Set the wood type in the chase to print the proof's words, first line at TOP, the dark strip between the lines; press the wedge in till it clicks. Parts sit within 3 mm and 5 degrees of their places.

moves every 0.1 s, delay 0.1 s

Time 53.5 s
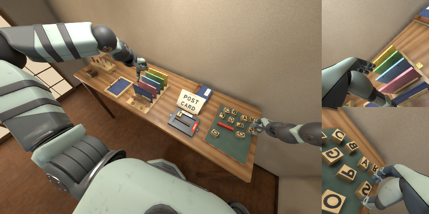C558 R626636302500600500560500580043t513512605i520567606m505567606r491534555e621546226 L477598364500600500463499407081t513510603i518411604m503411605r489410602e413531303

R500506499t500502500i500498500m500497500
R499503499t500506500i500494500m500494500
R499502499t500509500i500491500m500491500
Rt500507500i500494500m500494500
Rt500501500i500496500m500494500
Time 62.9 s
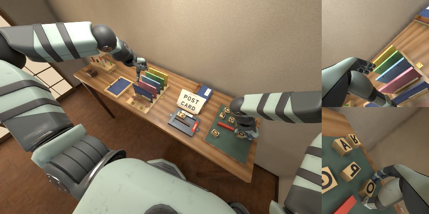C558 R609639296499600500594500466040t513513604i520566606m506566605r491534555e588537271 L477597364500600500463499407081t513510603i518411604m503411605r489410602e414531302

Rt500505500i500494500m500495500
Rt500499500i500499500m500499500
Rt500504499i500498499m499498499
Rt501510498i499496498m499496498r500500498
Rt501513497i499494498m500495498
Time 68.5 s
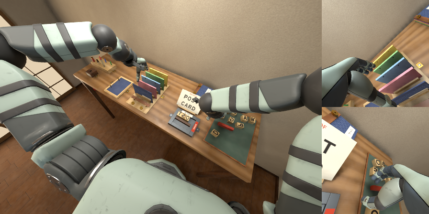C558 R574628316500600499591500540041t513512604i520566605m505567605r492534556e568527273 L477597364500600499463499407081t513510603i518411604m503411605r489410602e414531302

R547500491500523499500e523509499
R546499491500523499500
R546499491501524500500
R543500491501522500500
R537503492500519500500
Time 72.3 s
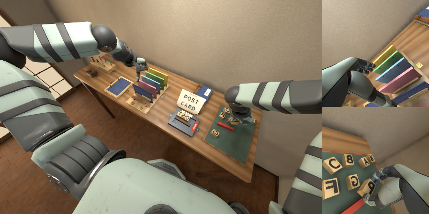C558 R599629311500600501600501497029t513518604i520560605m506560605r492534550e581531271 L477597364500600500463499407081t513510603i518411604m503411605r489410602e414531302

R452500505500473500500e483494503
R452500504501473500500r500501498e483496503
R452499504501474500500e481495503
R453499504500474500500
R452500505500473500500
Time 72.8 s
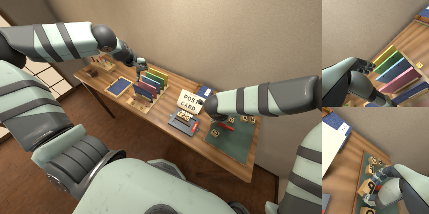C558 R572628314500600501588499547029t513518604i520560605m506560605r492535548e571527272 L477597364500600500463499407081t513510603i518411604m503411605r489410602e414531302

R453500505501474500500r500501499
R458502504501477500500
R465505503500480500500
R475508501500485500500
R485508500500491501500
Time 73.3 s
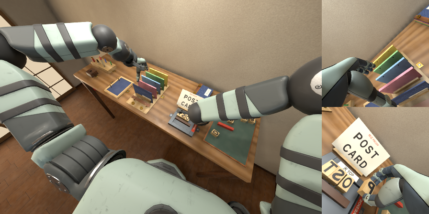C558 R549630317501600502559498580029t513518604i520560605m506560605r491536547e561526274 L477598364500600500463499407081t513510603i518411604m503411605r489410602e414531302

R493505500
hold
hold
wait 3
R502499498
hold
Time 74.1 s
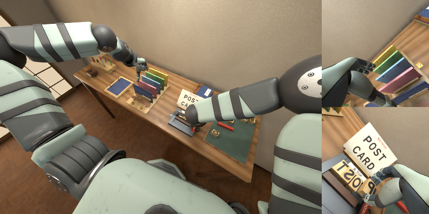C558 R546632317500600501555499583029t513518604i520560605m506560605r491536547e559528275 L477598364500600500463499407081t513510603i518411604m503411605r489410602e414531302

hold
hold
R500506499500500501500
R500512499500500502500
R501512499
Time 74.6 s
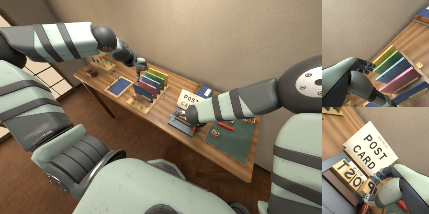C558 R547634317499600501555500583029t513518604i520560605m506560605r491536547e560528275 L477597364500600500463499407081t513510603i518411604m503411605r489410602e414531302

R501510499
R499507499
R499505500
R500503501
R501501502t501509498i499496499m499496499
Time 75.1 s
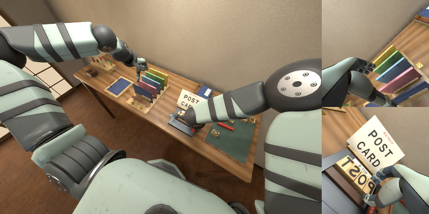C558 R546639318498600501555500583029t513518604i520560605m506560605r491536547e559532278 L477598364500600500463499407081t513510603i518411604m503411605r489410602e414531302

R500499501t500503500i500499500m500499500
Rt500499500i500501500m500501500
hold
Rt500499500i500501500m500501500
Rt500499500i500501500m500501500
Rt500498500i500503500m500503500
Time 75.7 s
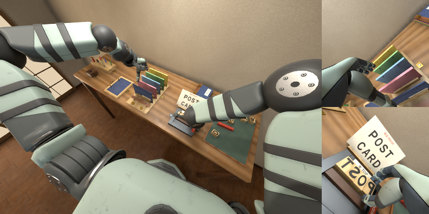C558 R546639318498600501555500583033t513516605i520561605m506562605r491536547e559533278 L477598364500600500463499407081t513510603i518411604m503411605r489410602e414531302

Rt500498500i500502500m500502500
R501496499i500502500m500502500r500499502
R501490498r500498505
R501487497500502500500r500498505
R504488496500506500500r500499505
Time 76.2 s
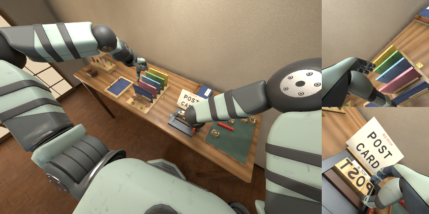C558 R546637318498600501555500583038t513514605i520564605m506564605r492535549e559531277 L477598364500600499463499407081t513510603i518411604m503411605r489410602e414531302

R508487494500513500500t500498500i500503500m500502500r500500504
R514483490499523501500m500503500r500500503e499493494
R519482487499531500500r500500502e499494495
R521489485500535500500
R521497484500537500500
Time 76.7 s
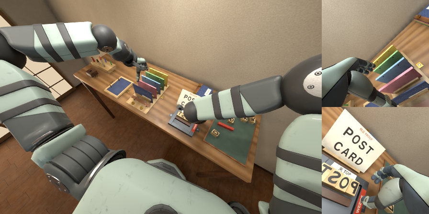C558 R552628314498600501580501560042t513512605i520567605m506567605r492534555e559526274 L477597364500600499463499407081t513510603i518411604m503411605r489410602e414531302

R521500484499537500500
R521500485499537499500
R522500485499537499500e500505504
R522500484499537500500e504504503
R521499484499536500500e505503502
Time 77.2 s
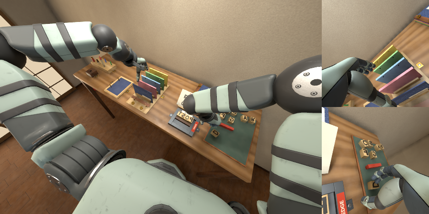C558 R564628306499600501600501493042t513512605i520567605m506567605r492534555e559529276 L477597364500600500463499407081t513510603i518411604m503411605r489410602e414531302

R521500485499535499500e507505502
R519502487499531499500e511508503
R515504489499525500500e509506503
R510505492500517500500e503504502
R506505494500510500500
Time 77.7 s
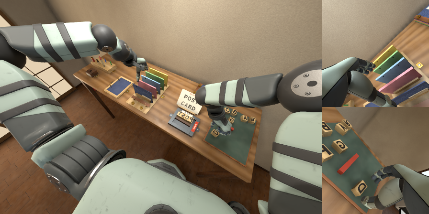C558 R574629299500600500577500436042t513512605i520567605m506567605r492534555e564531277 L477597364500600500463499407081t513510603i518411604m503411605r489410602e414531302

R503503496500504500500
R501500498
hold
hold
R500508500
R501516501
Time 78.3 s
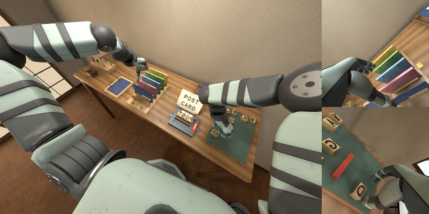C558 R575630298500600500571500429042t513512605i520567605m506567605r492534555e565532277 L477597364500600500463499407081t513510603i518411604m503411605r489410602e414531302

R501517501
R501513500
R500509498
R500507498t500502500i500498500m500498500
Rt500506500i500495500m500494500
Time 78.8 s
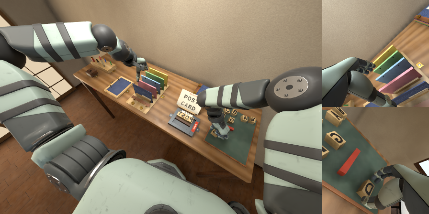C558 R575638299500600500571500430042t513512605i520567605m506567605r492534555e565538280 L477597364500600499463499407081t513510603i518411604m503411605r489410602e414531302

R501502499t500509500i500492500m500491500
Rt500505500i500495500m500495500
Rt500501500i500495500m500495500
Rt500503499i500499500m499498499
Rt501508498i499497499m499497498r500501499
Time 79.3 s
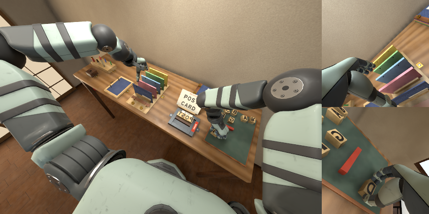C558 R576639299500600500571500430031t513517605i520561605m506561606r492534555e565539281 L477597364500600500463499407081t513510603i518411604m503411605r489410602e414531302

R500499499t501514497i499496499m499496498r500500497
R500493499t501512498
R500485499500499500500i500495499m500494499r500500498
R496480500500495500500r500500498
R489480502500489500500r500500498
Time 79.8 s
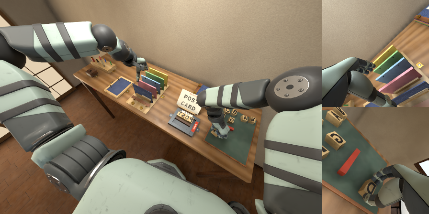C558 R575636299500600500572500430030t513518604i520561605m505561605r492534552e565536279 L477597364500600499463499407081t513510603i518411604m503411605r489410602e414531302

R479483506499480501500
R471487509499471502500i499495499r500500498
R466493511499465502500
R464498511499464502500e479497498
R464500511499463503500r500501498e488501501
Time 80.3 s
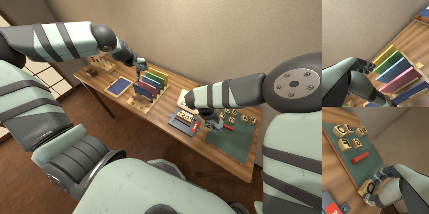C558 R563628303499600498595501467029t513518604i520561605m505560605r492534550e552528276 L477597364500600499463499407081t513510603i518411604m503411605r489410602e414531302

R465501512499463503500e492501501
R465500512500464503500e497503502
R464500511500463503500e498502501
R463499512500463504500t500511497r500501499e496498499
R464500511500464504500e503502502
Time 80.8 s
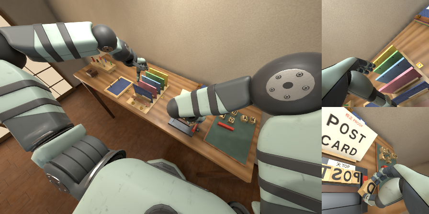C558 R542628310497600494593505537029t513518604i520561605m505560605r492535548e548529276 L477597364500600499463499407081t513510603i518411604m503411605r489410602e414531302

R468502510501467504500e507505504
R473504509501472504500e505504503
R481505506500480503500e502504503
R489507503500488502500
R495505501501495501500
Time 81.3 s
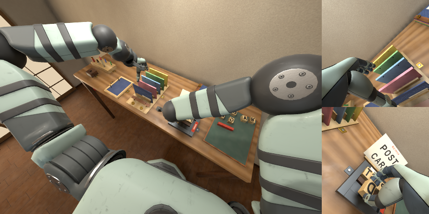C558 R526630316494599492557510581029t512518604i520561605m505560605r492536547e550530277 L477598364500600499463499407081t513510603i518411604m503411605r489410602e414531302

R499501499
hold
R501499498500500500500
R501500499
R501505499e501507504
R500510498501499500500e502512507
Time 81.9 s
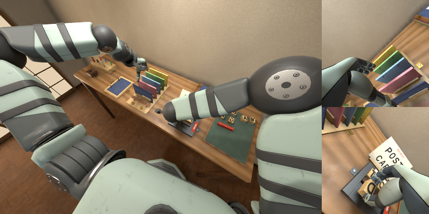C558 R524632317494600492553510584029t512518604i520561605m505560605r492536547e550531277 L477598364500600500463499407081t513510603i518411604m503411605r489410602e414531302

R500510498e502513508
R501508499e503512507
R502504501501500499500e504511506
R502501502e504508504
R503499503501500499500t499511498r500501500e504506503
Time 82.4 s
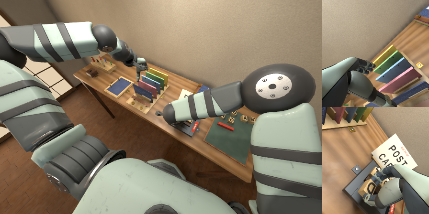C558 R525636317495600493552509585029t512518604i520561605m505560605r492536547e551537281 L477597364500600500463499407081t513510603i518411604m503411605r489410602e414531302

R503500503502500499500e504506503
R501501501504500498500e497506503
R499502498505500497500
R499503497505500497500
R498504498504500498500
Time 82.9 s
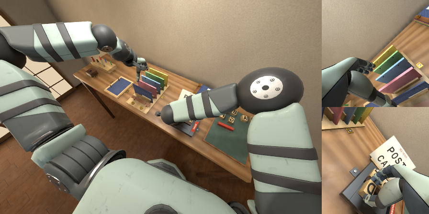C558 R525637318498600498553503585029t511518604i520560605m505560605r492537547e550539282 L477597364500600500463499407081t513510603i518411604m503411605r489410602e414531302

R499503498502500499500
R499501498501500499500t501509499i500497500m500496499
Rt500503500i500499500m500499500
R499499498t500499500i500501500m500501500
hold
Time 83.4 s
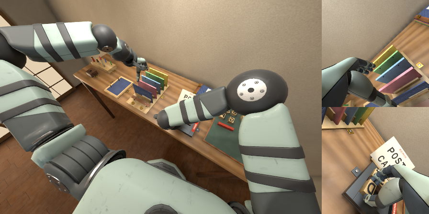C558 R524638318501600502553498585030t511518604i520561605m505561606r492537547e547541283 L477597364500600499463499407081t513510603i518411604m503411605r489410602e414531302

Rt500499500
Rt500499500i500501500m500501500
Rt500497500i500502500m500502500
Rt500498500i500502500
R501496499m500502500r500500501
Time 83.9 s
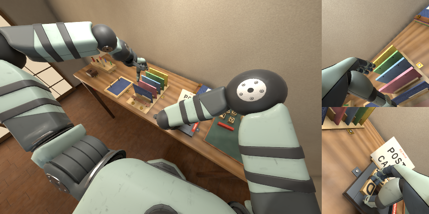C558 R524638318501600502553498585034t511516604i520563605m505563606r492537547e547541283 L477597364500600500463499407081t513510603i518411604m503411605r489410602e414531302

R501490499t501500500r500499504
R503487499t501500500r500499504
R506487498r500499504
R513488498t501497500i500503500m500502500r500499504
R522486499m500503500r500499504
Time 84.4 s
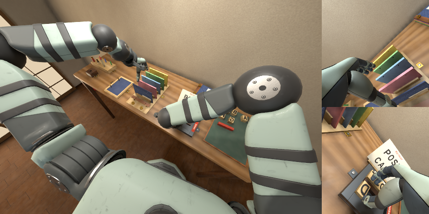C558 R525634318501600502553498585037t512514604i520564605m505565606r492536551e549537281 L477597364500600500463499407081t513510603i518411604m503411605r489410602e414531302

R531486500r500499503
R540491499500499500500r500499502
R546495499
R549498499
R550499499e549502486
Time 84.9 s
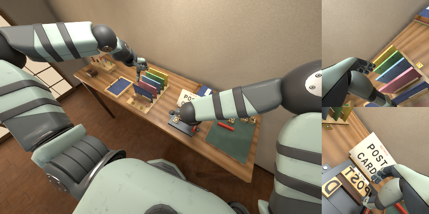C558 R544628318501600502552498585043t512512604i520567605m505568606r492534555e566531276 L477597364500600500463499407081t513510603i518411604m503411605r489410602e414531302

R550499499499499500500e550503481
R550500499e547503477
R550499499
R550499499
R550499499500499500500
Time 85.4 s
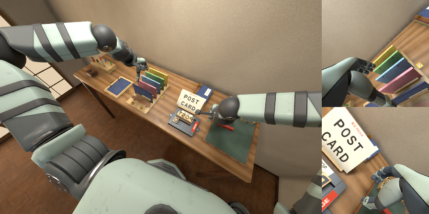C558 R571628318501600501551499586043t512512604i520567605m505568606r492534555e591532265 L477597364500600499463499407081t513510603i518411604m503411605r489410602e414531302

R549500499
R550500499
R550499499500499500500
R550499499e525514471
R549499499
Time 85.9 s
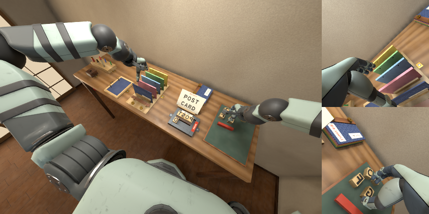C558 R599628318500600500550499587043t512512604i520567605m505568606r492534555e609537248 L477597364500600500463499407081t513510603i518411604m503411605r489410602e413531302

R549499499500499500500
R546499499
R542501499
R536502500
R528503499
